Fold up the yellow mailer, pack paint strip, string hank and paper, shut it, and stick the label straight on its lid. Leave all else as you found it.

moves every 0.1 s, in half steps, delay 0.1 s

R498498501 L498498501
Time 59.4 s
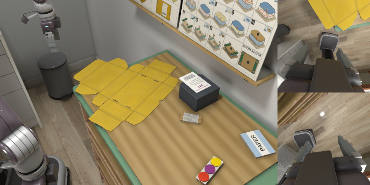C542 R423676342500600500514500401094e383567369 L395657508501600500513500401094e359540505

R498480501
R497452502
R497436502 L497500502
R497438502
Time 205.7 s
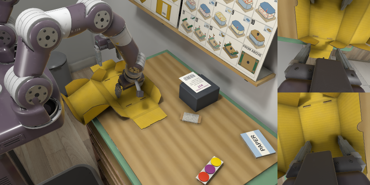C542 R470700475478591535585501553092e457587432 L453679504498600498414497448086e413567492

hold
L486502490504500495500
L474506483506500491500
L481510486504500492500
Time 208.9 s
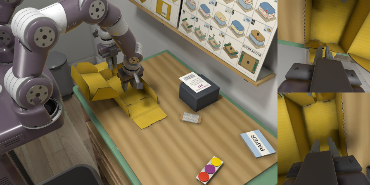C542 R472691472486596523585500553021e453576433 L455687503502600501415502448013e417572492

R528462481468500481500
R538468477471500481500
R565478471479500487500
R593492467
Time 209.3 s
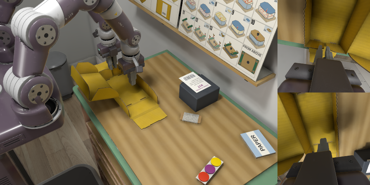C542 R480683468499600502585500553000e452572435 L455687503502600501415503448013e417572492

R603502463
R601508464
R589524467
R572544474
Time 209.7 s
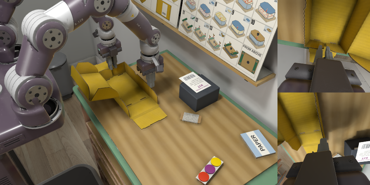C542 R501684461500600500585500553000e464579431 L455687503502600501415502448013e417572492

R541566482
R512576492
R486560490
R470534484
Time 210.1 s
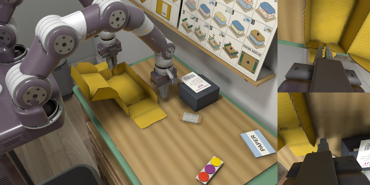C542 R509697458500600500585501553000e469588432 L455687503502600501415502448013e417572492

R458510485
R451498492
R446490502
R440484514
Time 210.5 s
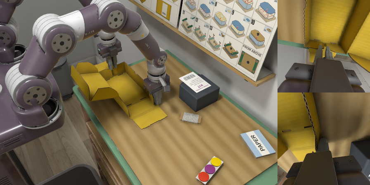C542 R501701455501600500585500553000e467587432 L455687503502600501415502448013e417572492

R437484528
R440488540
R452500551
R465512559
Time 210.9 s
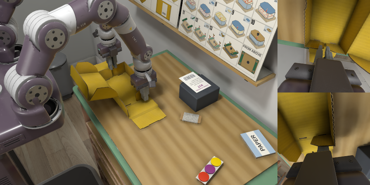C542 R487698462501600500585499552000e458582437 L455687503502600501415502448012e417572492

R486518555
R502516542
R507510524
hold
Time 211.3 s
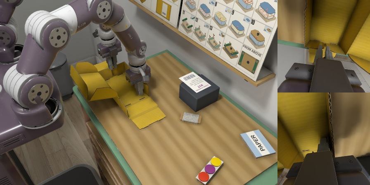C542 R484701471500600499585500553000e457586442 L455687503502600501415502448012e417572492

hold
R497498499
R481498489
R460492476
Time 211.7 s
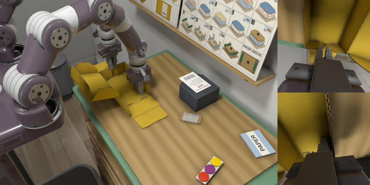C542 R484701472501600500585500553000e457587443 L455687503502600501415502448012e417572492

R452470467
R457446464
R479424461
R498416453
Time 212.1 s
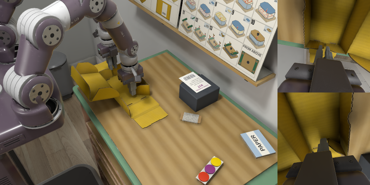C542 R475695466501600500585499553000e451578439 L455687503502600501415502448012e417572492

R495440431
R480476410
R471496399
R469508400
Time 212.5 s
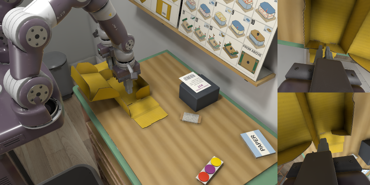C542 R473683452501600501585499553000e447565427 L455687503502600501415502448012e417572492

R475532420
R484548443
R492536470
hold
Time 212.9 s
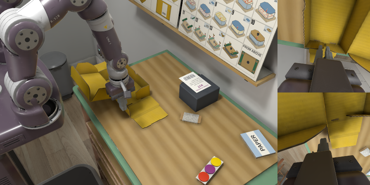C542 R468690434500600500585500553000e450567421 L455687503502600501415502448012e417572492

hold
hold
R500534500
R503564501
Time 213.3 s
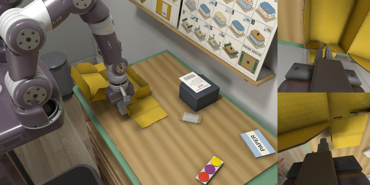C542 R468691434500600500585500553000e450567421 L455687503502600501415502448012e417572492

R518552509
R531524520
R531504532
R527496540
